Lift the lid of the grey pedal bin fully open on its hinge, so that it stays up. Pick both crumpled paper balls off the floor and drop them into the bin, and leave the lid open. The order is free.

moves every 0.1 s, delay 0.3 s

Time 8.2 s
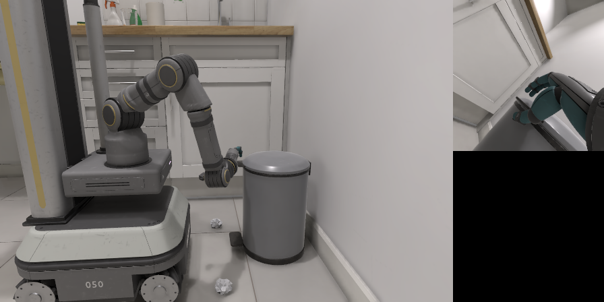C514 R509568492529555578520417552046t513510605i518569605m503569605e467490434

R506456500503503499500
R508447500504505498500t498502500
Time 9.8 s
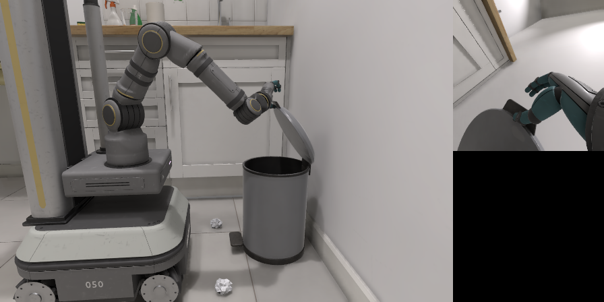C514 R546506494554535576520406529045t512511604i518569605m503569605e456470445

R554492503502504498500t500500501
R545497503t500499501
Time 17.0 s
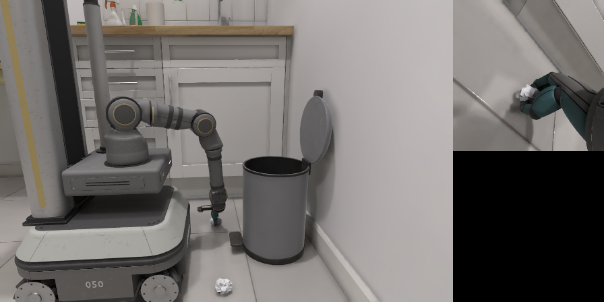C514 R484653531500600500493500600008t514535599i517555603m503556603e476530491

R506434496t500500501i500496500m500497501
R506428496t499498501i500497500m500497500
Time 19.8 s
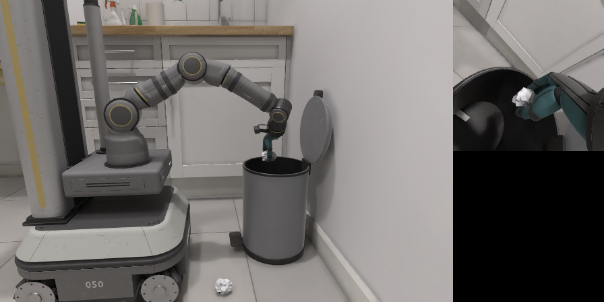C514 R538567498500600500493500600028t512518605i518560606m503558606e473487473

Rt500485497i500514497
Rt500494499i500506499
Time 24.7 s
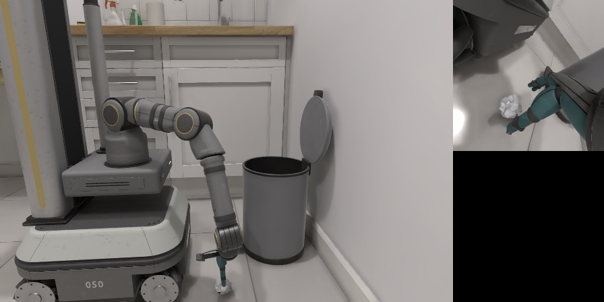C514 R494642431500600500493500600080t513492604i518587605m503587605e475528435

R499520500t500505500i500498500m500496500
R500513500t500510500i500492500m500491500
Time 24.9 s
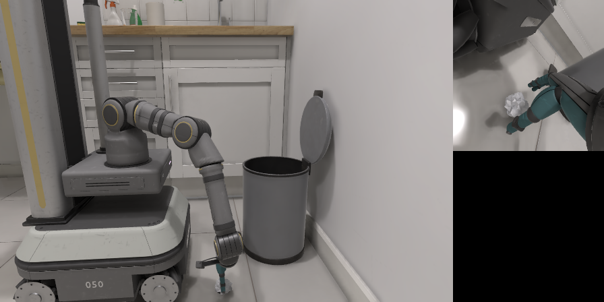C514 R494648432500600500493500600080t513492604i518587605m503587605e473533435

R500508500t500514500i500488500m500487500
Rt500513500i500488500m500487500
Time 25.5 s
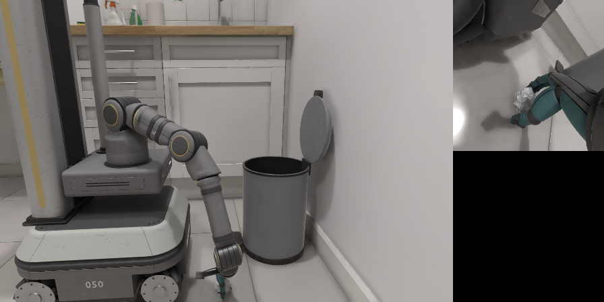C514 R493654432500600500493500600051t513508604i517572605m503572605e471540435

Rt503534490i500480495m500490497
Rt504545481i499471491m500485495
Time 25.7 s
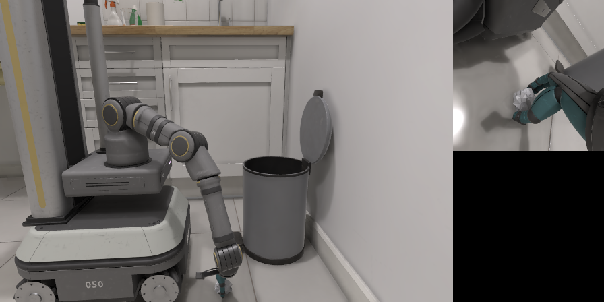C514 R493654432500600500493500600044t513511604i517567605m503567605e471540435

R501496501t504538482i499473491m500484496
R503486502t503525488i500480493m500487497
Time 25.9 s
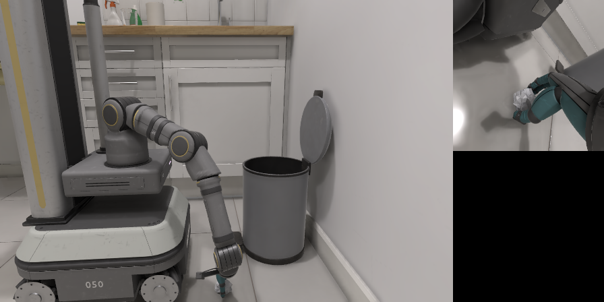C514 R493654432500600500493500600023t514525603i518560604m503563604e471540435

R505472505t502514495i501485496m501492499
R507457508t500505500i501490498m501495500e515454508
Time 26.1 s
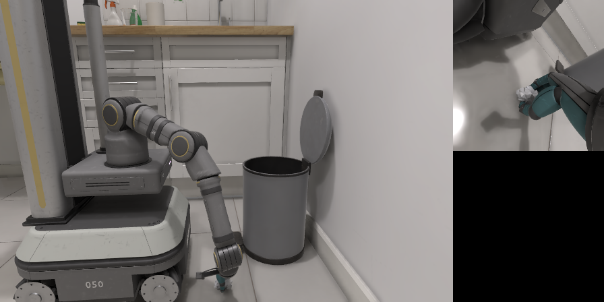C514 R493654432500600500493500600009t514535599i516555603m503558602e471539435

R509444511t500500502i499495500m500497501
R510435513t499498502i499496500m500497501
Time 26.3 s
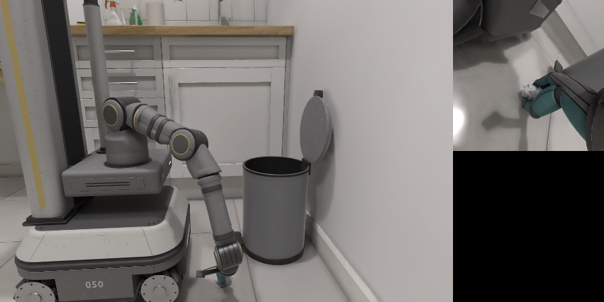C514 R494650432500600500493500600004t514537599i518553603m503555603e473536435

R510430514t500499501i499497500m500498500
R511427515t500500501i500497500m500497500
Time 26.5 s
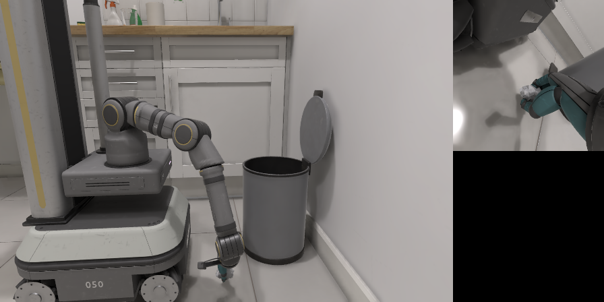C514 R496642434500600500493500600008t514533601i518554604m504555604e475527436

R511427515t500502500i500497500m500498500e497437521
R511427515t500503500i500497500e493440524
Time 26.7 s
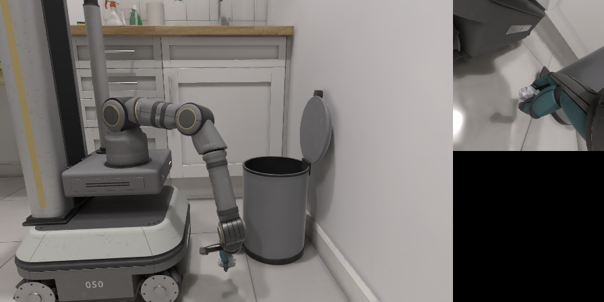C514 R497631436501600500493500600016t513527604i517556605m504556605e477516438

R511427515t500504499i500497499
R511427515
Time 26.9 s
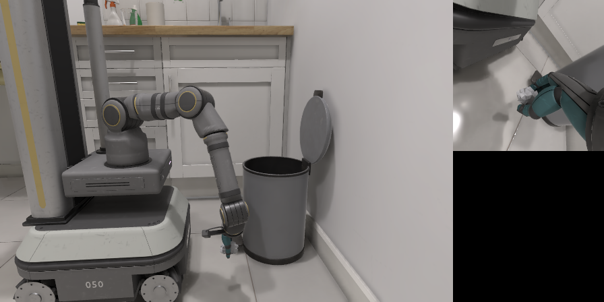C514 R499620438501600500493500600020t513524605i518557606m503557606e476505441

R512427515t500505499
R512427515t500505499
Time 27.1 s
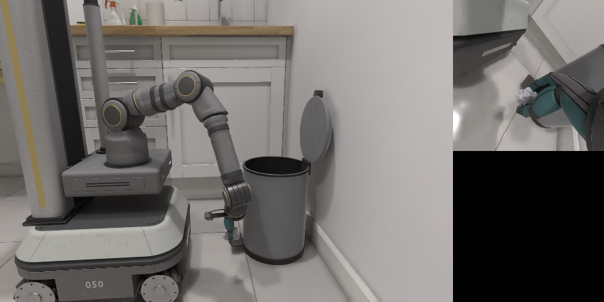C514 R501608440501600500493500600022t513522605i518557606m503557606e475496445

R513427516i500497500
R515429519e475463522
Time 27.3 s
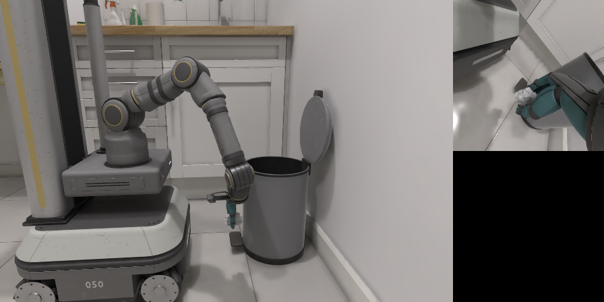C514 R503596443501600500493500600024t512521605i518558605m503557606e472487449

R518432523
R523437529
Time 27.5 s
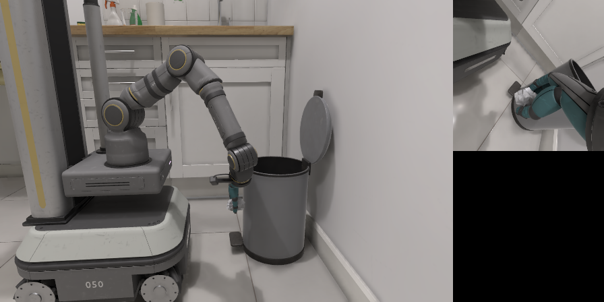C514 R505585445501600500493500600024t512520605i518558606m503557606e468480452

R529443536
R535453543
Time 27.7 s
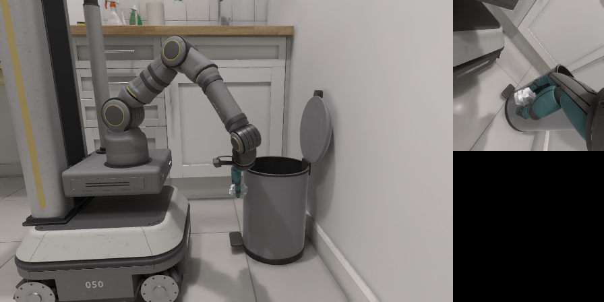C514 R507574449500600500493500600025t512520605i518558606m503557606e464474455

R540464549
R543477554
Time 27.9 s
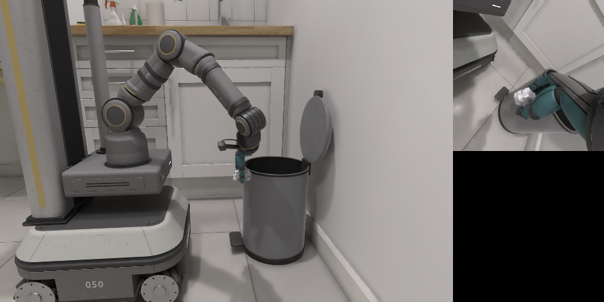C514 R511564454500600500493500600025t512520605i518558606m503557606e461471458

R545489556
R545503557
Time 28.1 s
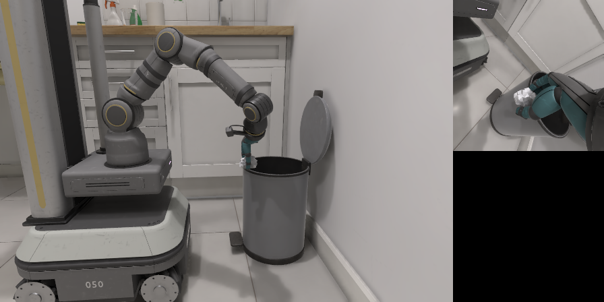C514 R517557461500600500493500600025t512520605i518558606m503557606e460470461

R543515553
R537527546
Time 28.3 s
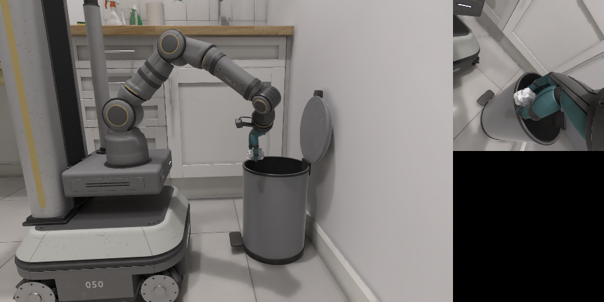C514 R525555470500600500493500600025t512520605i518558606m503557606e463472463

R529533536
R520533524
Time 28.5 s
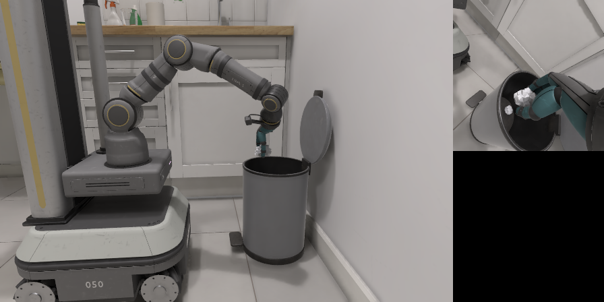C514 R532556479499600500493500600025t512520605i518558606m503557606e467477466

R512527516t500504499i500498499m500498499e513522508
R507518508t500495501i500507501m500508501
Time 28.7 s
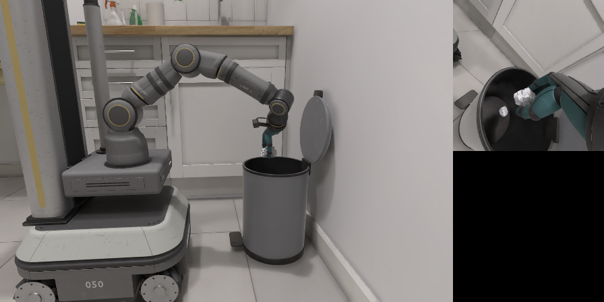C514 R537561486499600500493500600025t512520605i518558606m503557606e471483468

R503510503t500480501i500521501m500521501
Rt501474499i500526499m500526499
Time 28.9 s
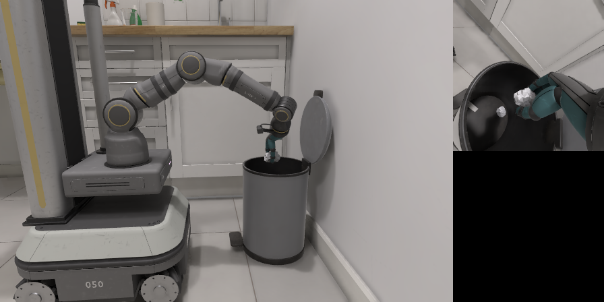C514 R539566489499600500493500600026t512520605i518558606m503558606e474487469

Rt501477497i500521497m500523497
Rt500488498i500510498m500512498
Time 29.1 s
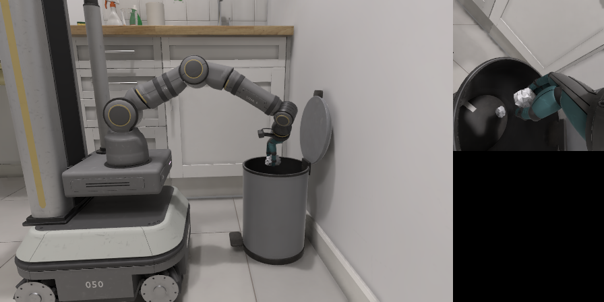C514 R540568490500600500493500600042t512512606i518567607m503566607e474488470

hold
hold
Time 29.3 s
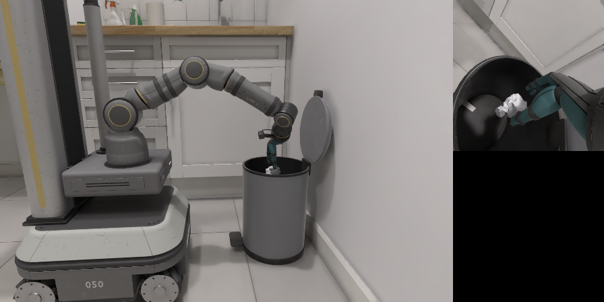C514 R540568490500600500493500600075t513496605i518584606m503583606e474489470

hold
hold
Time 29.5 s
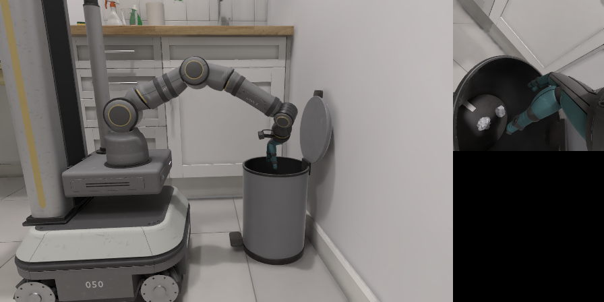C514 R540569490500600500493500600080t513491604i518587605m503587605e474489470

R500488500
R499476500
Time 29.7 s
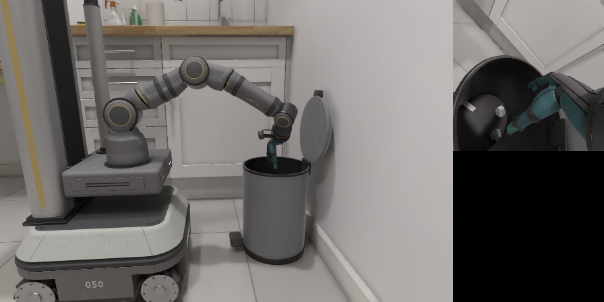C514 R540569490500600500493500600080t512491604i518586605m503587605e474489470

R497459500
R494448499
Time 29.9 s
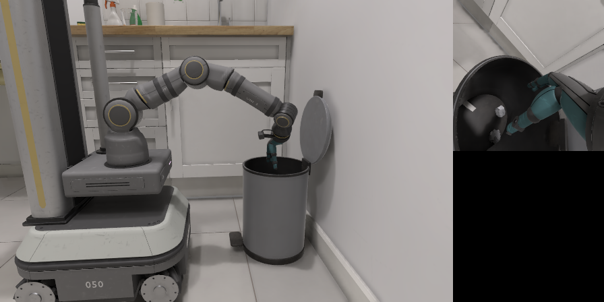C514 R540568490500600500493500600080t512491604i518586605m503587605e474488470

R489439499
R484436499
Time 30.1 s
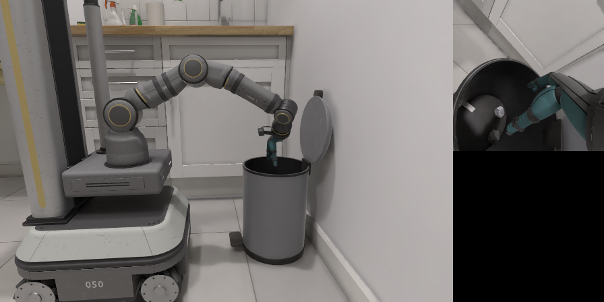C514 R540563490500600500493500600080t512491604i518586605m503587605e473486470

R480439499
R479446498
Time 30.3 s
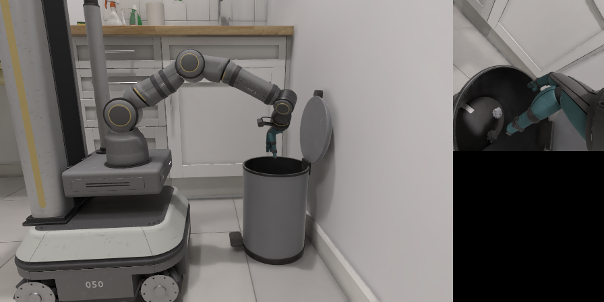C514 R538554489500600500493500600080t512491604i518586605m503587605e470481470

R482458498
R485469498
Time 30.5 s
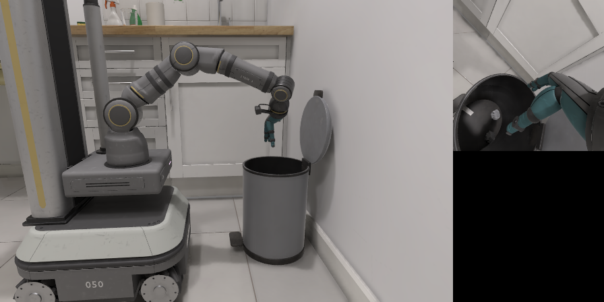C514 R536543489500600500493500600080t512491604i518586605m503587605e465475469

R491482499
hold
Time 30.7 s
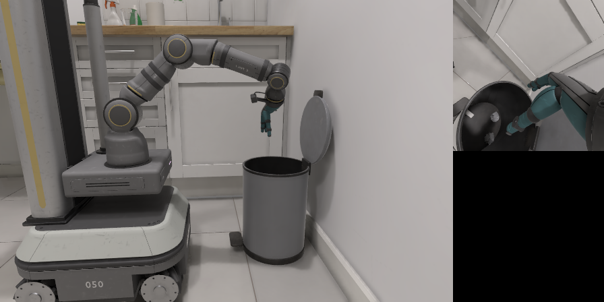C514 R532536489501600500493500600080t512491604i518586605m503587605e461471469

hold
hold
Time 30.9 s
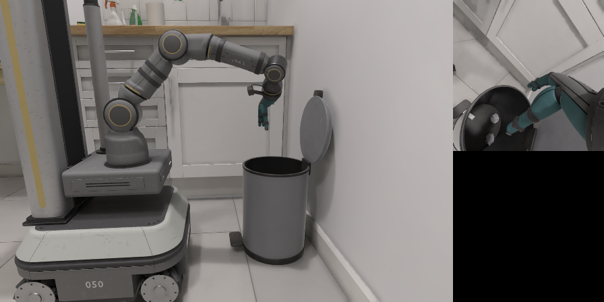C514 R530532489501600500493500600080t512491604i518586605m503587605e459469469

R500499500
hold
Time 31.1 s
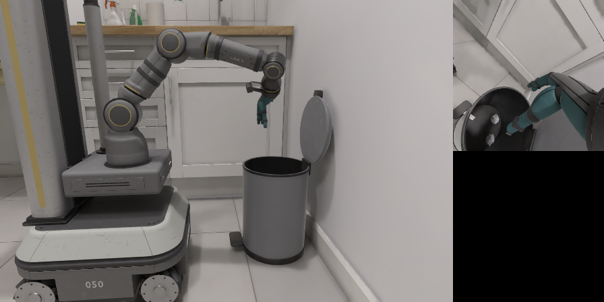C514 R530531489500600500493500600080t512491604i518586605m503587605e459469469

hold
hold
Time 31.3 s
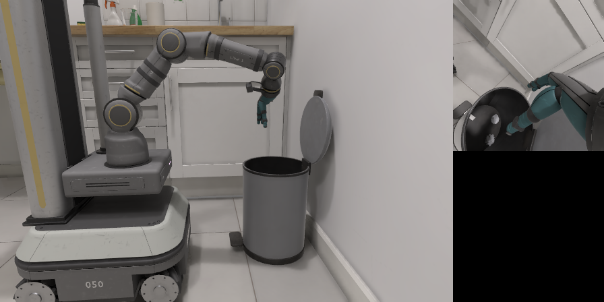C514 R530531489500600500493500600080t512491604i518586605m503587605e459469469

hold
hold
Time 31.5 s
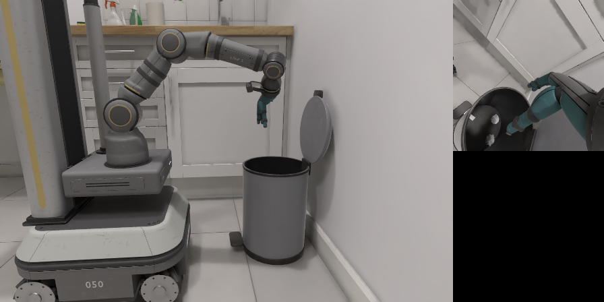C514 R530531489500600500493500600080t512491604i518586605m503587605e459469469

hold
hold
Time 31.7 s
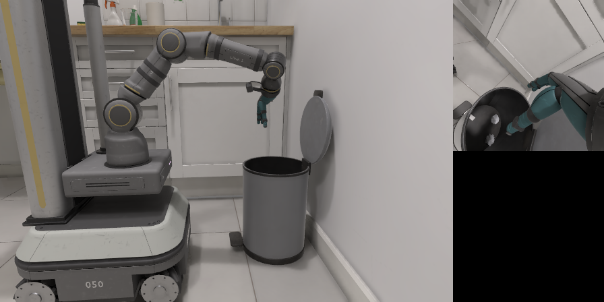C514 R530531489500600500493500600080t512491604i518586605m503587605e459469469

hold
hold
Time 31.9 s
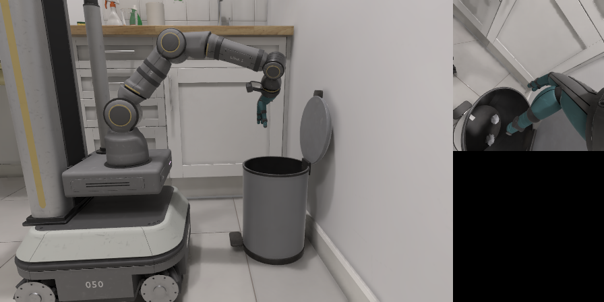C514 R530531489500600500493500600080t512491604i518586605m503587605e459469469

done
